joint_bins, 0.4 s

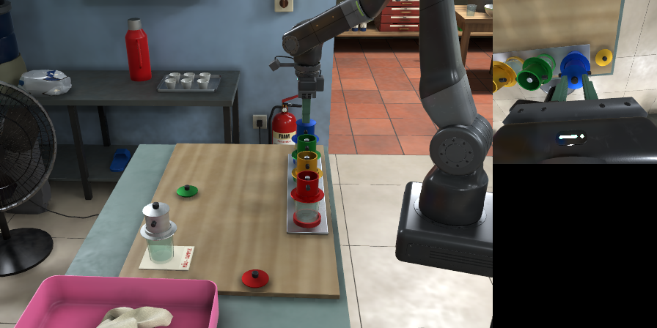R joints 12 25 96 0 59 -27, 456 -154 163, 0 0 -100, 25 -97 0, 28. Torso joints 485. Base. Camera 151 1195 748, 30 -83 -47, -95 -33 -2

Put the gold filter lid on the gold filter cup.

135 122 113 128 149 138 87 128 128 128 128
